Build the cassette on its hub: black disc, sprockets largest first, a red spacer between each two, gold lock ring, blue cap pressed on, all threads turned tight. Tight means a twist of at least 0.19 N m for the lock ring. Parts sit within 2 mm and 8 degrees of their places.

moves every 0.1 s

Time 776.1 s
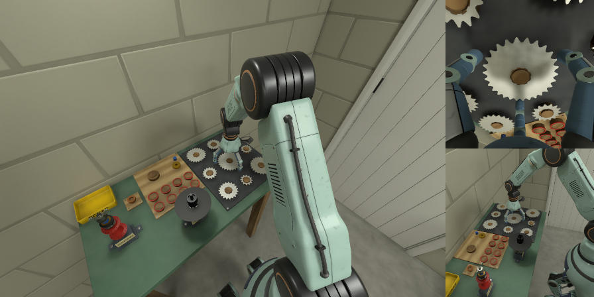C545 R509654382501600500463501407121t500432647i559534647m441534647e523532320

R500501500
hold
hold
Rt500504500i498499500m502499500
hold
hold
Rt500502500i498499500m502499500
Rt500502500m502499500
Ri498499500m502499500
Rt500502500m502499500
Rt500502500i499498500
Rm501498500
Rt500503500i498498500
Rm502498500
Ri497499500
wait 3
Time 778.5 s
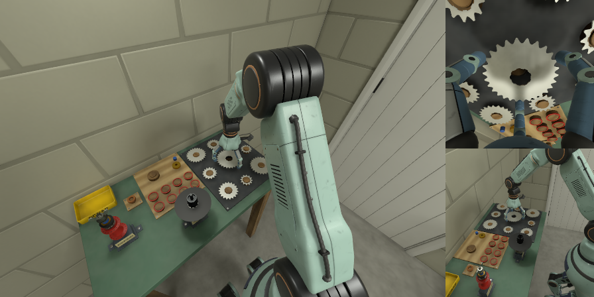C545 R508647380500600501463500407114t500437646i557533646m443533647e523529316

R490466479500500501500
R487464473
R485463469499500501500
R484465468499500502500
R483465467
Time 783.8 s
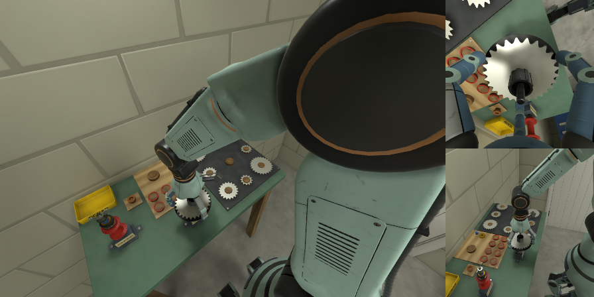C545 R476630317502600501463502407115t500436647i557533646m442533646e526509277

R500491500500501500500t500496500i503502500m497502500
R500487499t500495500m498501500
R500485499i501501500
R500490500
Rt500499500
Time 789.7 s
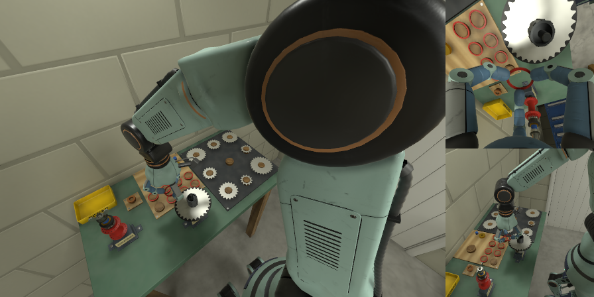C545 R461618320500600500472500404035t500475633i522513632m477512632e520511279

R537479492t500510494i488491492m515493492
R536493492t500511494i487490491m515493491
R527507494i486490491m516492491
R515518498500500499500t500512493i486490490m517492490
R506521499
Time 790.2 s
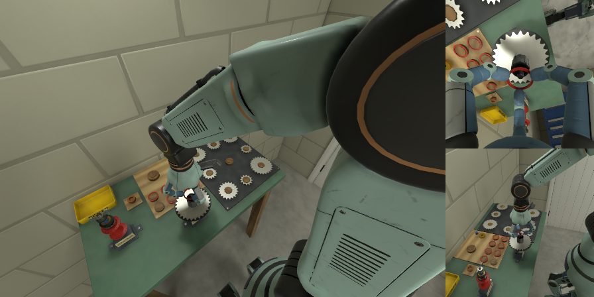C545 R476619317501600500473501404035t500475633i522513632m477512632e531507272

R501516500
R500510500
R500504500i487489491m516493490
Rt500511493
hold
hold
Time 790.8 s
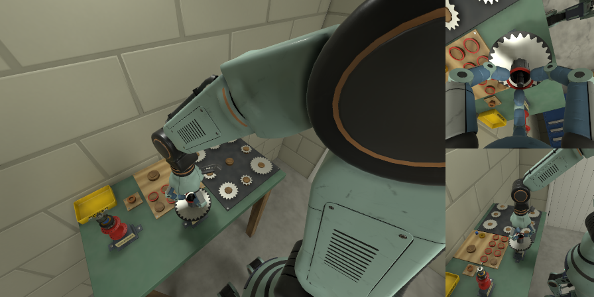C545 R476623317501600500473501404035t500475633i522513632m477512632e529508274

R500502500501500501500
R500503500502500502500
R501503500
R500504500
R500505500
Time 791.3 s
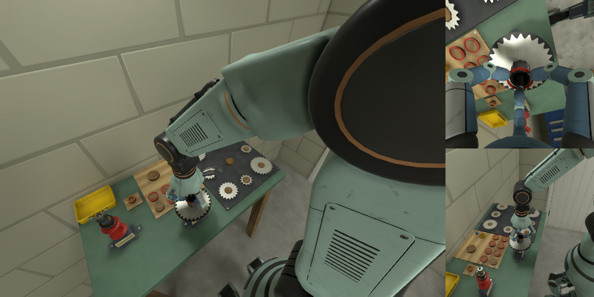C545 R476625317499600502473502404035t500475633i522513632m477512632e529508274

R500505500
R500507500
R500510500
R500511500
R500509500
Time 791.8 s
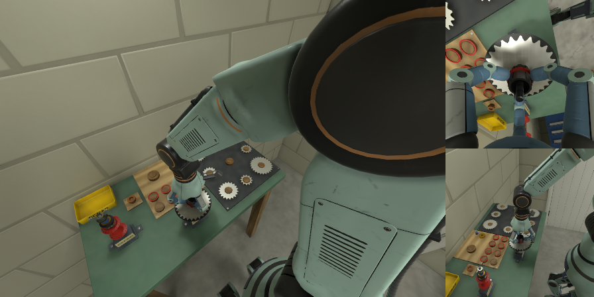C545 R476629317499600502473502404035t500475633i522513632m477512632e527509276

R501508500
R500507500
R500506500i488489491m517494490
R500504500
hold
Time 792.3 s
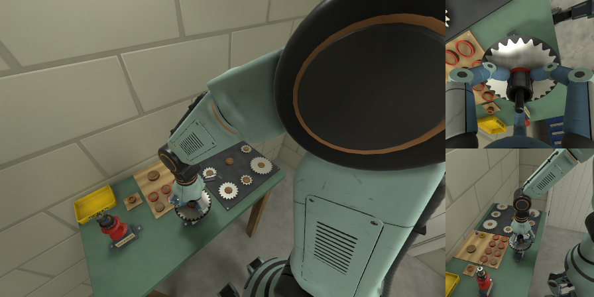C545 R476632317499600502473502404035t500475633i522513632m478513632e525509277

hold
hold
R501500500500499500500t500506497i493494496m509497496
Rt500501500i499500500m501500500
R500500500t500498500i502501500m498501500
R500499500t500495500i504503500m496502500
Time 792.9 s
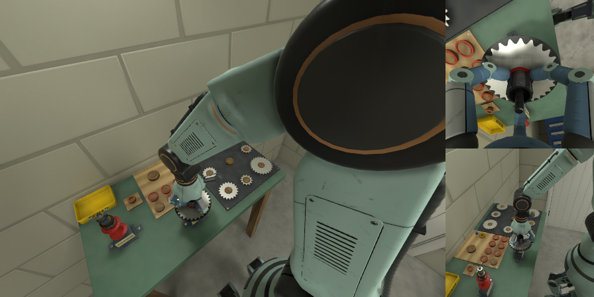C545 R476632317499600502474502403036t500475633i523513632m477513632e525509277

R500496500500501500500t500491502i510506505m490505505
R500492500t500488510i517510514m483510514
R500485500t500471513i523513512m477513512
R501478501t500472510i523513508m477513508
R505468504500501500500
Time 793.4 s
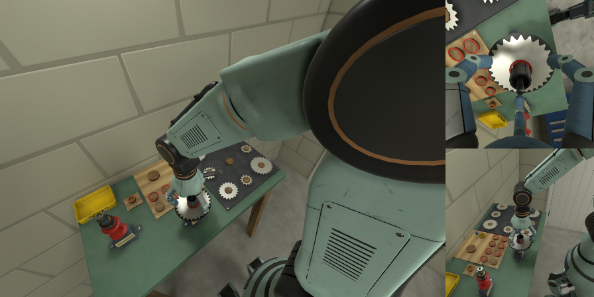C545 R476624317499600502473502404099t500443646i550528646m450529647e529508274

R510462509500502500500
R519467517500503500500
R529476525499503500500t500498500
R535489531499503499500
R538500533500503499500
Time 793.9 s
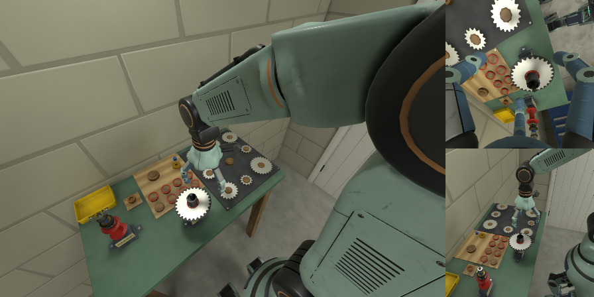C545 R490611329499600501468501405109t500437647i554531647m446531647e536506268

R538509533500502499500
R539514533500502499500
R538517533501503499500
R537519532501503499500
R537522531500503499500
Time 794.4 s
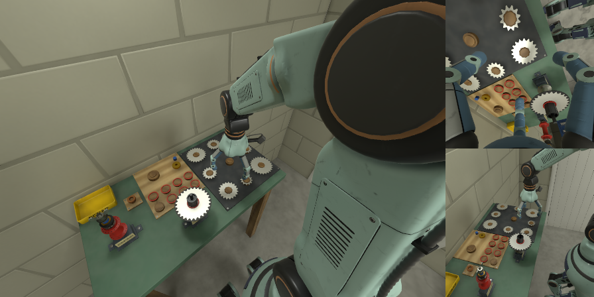C545 R511619347499600501463500407109t500437647i554531647m446531647e533508276

R537524530500503499500
R536525530501503499500
R535525529501503499500
R534526529
R534527529500502499500
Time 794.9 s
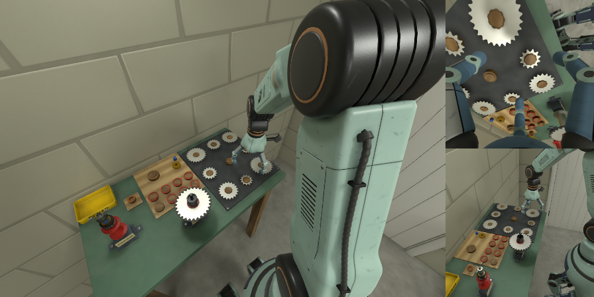C545 R531632363499600500459500409109t500437647i554531647m446531647e533514294

R533528527500503499500
R531529526501503499500
R526526522501502499500
R520522516501502499500
R513519511
